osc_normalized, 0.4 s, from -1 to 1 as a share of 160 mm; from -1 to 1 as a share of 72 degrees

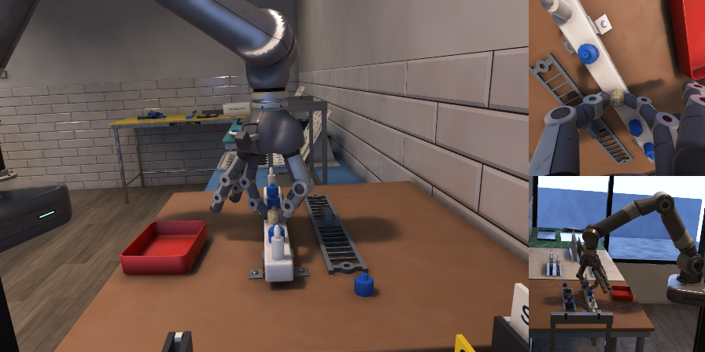R 578 213 69, 0 0 -100, -98 18 0, 18, tips 0 -22 175, 30 107 171, 0 19 178, -30 107 170. Camera 799 -387 296, -36 90 -25, 93 35 -5

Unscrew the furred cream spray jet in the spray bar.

[0.000, -0.001, -0.002, -0.002, 0.002, 0.167, 0.96, 0.000, 0.000, 0.000, 0.000, 0.000, 0.000, 0.000, 0.000, 0.000, 0.000, 0.000, 0.000]
